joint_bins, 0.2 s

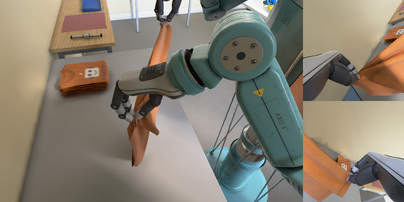R joints 40 30 -33 135 12 -113 51, 446 -198 366, 20 -4 -98, 96 -19 21, 0, tips 15 38 125, 22 50 126, 4 51 126. L joints 38 23 -11 114 28 -93 12, 533 230 366, 19 -4 -98, -96 19 -19, 0, tips 16 -41 123, 18 -56 125, 4 -55 125. Torso joints 450. Base. Camera 509 475 652, -2 -70 -72, -100 3 0

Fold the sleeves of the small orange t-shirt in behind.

143 141 112 133 142 124 152 0 128 128 128 128 128 128 128 128 128 130 128 128 128 131 128 126 0 128 128 128 128 128 128 128 128 128 129 128 128 128
